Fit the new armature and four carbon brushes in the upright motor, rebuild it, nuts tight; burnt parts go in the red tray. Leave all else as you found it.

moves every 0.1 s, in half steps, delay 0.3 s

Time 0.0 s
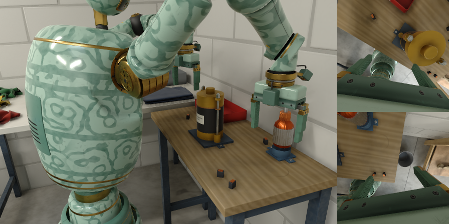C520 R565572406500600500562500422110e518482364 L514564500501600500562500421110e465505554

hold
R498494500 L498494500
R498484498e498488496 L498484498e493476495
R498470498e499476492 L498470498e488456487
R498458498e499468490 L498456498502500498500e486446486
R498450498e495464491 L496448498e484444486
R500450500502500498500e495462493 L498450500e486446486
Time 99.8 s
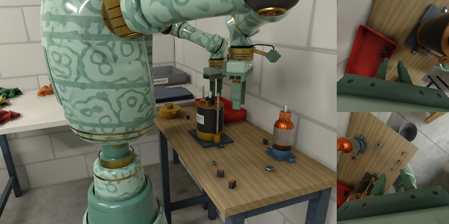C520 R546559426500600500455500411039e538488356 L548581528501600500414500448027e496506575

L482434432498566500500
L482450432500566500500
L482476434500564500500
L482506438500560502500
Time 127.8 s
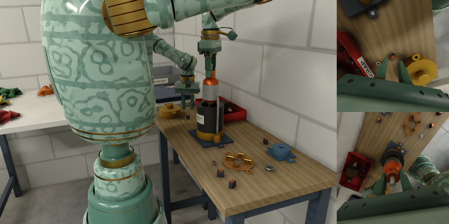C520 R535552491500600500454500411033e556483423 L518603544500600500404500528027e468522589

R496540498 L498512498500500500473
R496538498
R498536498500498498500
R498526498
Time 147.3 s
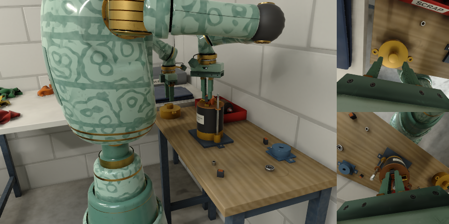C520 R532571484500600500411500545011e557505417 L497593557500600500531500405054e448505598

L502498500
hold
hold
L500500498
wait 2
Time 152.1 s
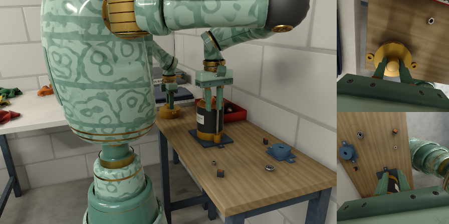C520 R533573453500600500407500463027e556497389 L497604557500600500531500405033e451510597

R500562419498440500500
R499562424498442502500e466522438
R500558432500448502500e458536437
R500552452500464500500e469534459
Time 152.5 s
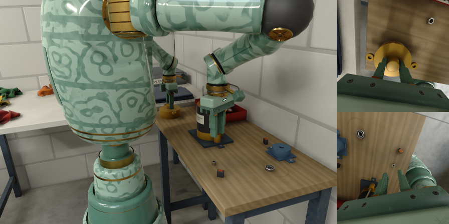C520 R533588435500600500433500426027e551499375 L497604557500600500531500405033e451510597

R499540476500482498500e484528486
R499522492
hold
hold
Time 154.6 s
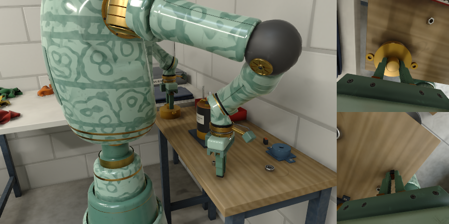C520 R534611422500600500452500412011e543513365 L497604557500600500531500405033e452510597

R499452512
R504434534
R509424555
R508418570
R509418575500498500500
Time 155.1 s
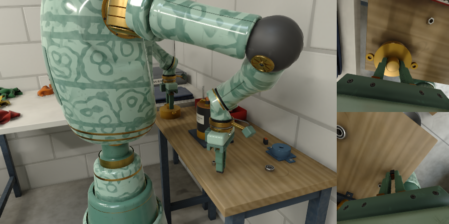C520 R534606424500600500452500412011e543511364 L497604557500600500531500405033e452510597

R510418579
R509420577
R511420577
R511420577
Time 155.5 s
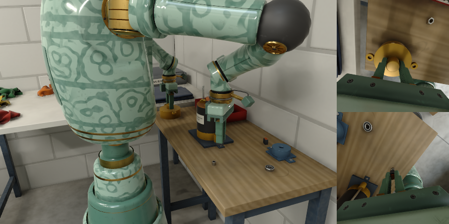C520 R536589437501600500453500412011e550504373 L497604556500600500531500405033e452510597

R509418577
R510422579500498500500
R513436589
R513456595
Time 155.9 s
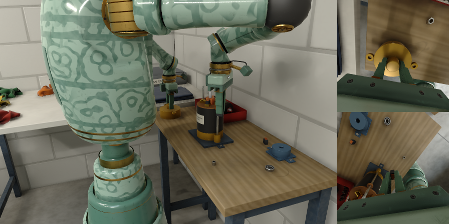C520 R538571454500600500453500412011e556495387 L497604556500600500531500405033e452510597

R511486595502498500500
R510514587
R509544557
R506562530 L500498500
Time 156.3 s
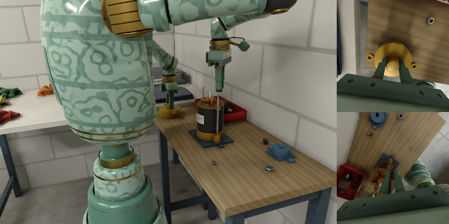C520 R541557473500600499454499411011e558488405 L497604557500600500531500405033e452510597

R501558508
R500544500
R500524498
hold
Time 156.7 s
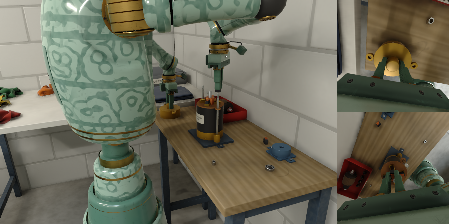C520 R543565487500600500455499411011e557493418 L497604557500600500531500405033e452510597

hold
hold
R496502498
R494504501
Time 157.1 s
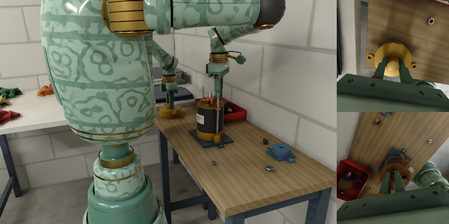C520 R543571487500600500455500411011e557497419 L497604557500600500531500405033e452510597

R496506500
R498508500
R498510498
R500508498
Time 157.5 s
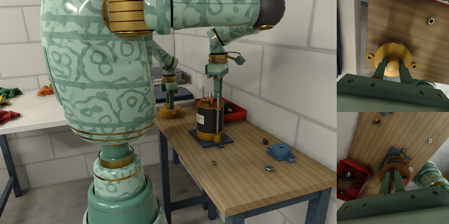C520 R542572487500600500455500411011e557497419 L497604557500600500531500405033e452510597

R500504498
R500502500
hold
hold
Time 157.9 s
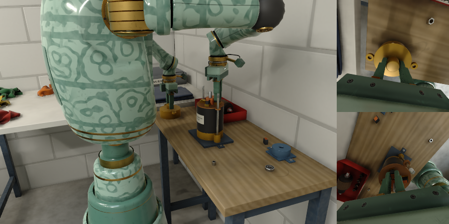C520 R542574487500600500455500411011e557498419 L497604557500600500531500405033e452510597

R500502498
R500504498
R498506500
R498506500500498500511
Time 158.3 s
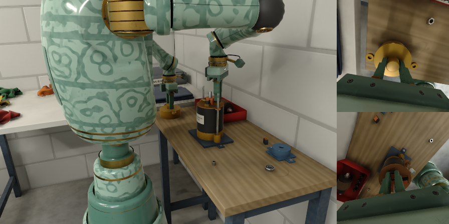C520 R542574487500600500455500411011e557499420 L497604557500600500531500405033e452510597

hold
hold
hold
hold
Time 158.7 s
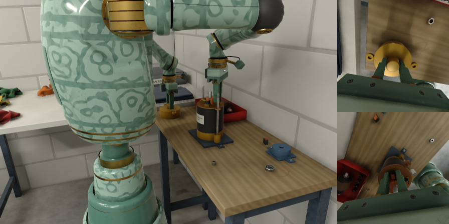C520 R542575487500600500455500411022e557499420 L497604557500600500531500405033e452510597

R500484498
R502468498500502500500
R510462497500510500500
R523468493500518500505
R547488486500534500500
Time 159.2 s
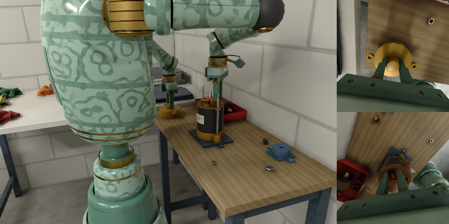C520 R542573487500600500455500411022e557499420 L497604557500600500531500405033e452510597

R568510480500550500500
R574536477500556498500
R574556475500556498500
R574564477500556498500
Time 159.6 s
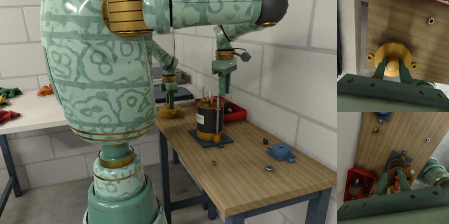C520 R550569485500600500438500421027e558495416 L497604557500600500531500405033e452510597

R574564477500556498500
R574564477502558498500
R574564477502556498500
R572562477500554498500
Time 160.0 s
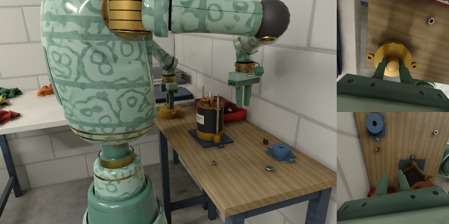C520 R566581480500600500411500454027e558503412 L497604557500600500531500405033e451510597

R564558482500548498500
R541552489500532498500
R519542494502514498500
R506522499502504498500
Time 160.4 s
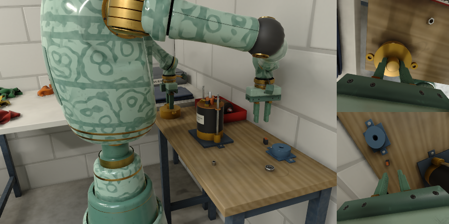C520 R582594475499600500400499495027e556513413 L497604557500600500531500405033e452510597

hold
hold
hold
R493516493500496500500
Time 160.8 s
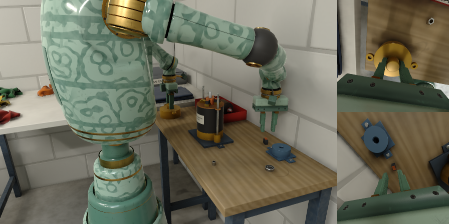C520 R587602474500600500400500506027e554519416 L497604557500600500531500405033e452510597

R488532487500492500500
R491538489
R498534496
R500524500
